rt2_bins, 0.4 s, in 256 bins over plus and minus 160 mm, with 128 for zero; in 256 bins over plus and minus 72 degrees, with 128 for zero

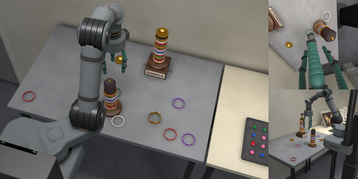R 520 -79 215, -1 0 -100, -91 -41 1, 76. Base. Camera -396 -417 1388, 57 15 -81, 29 -96 3

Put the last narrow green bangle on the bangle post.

0 137 130 53 127 128 120 104 128 128 128
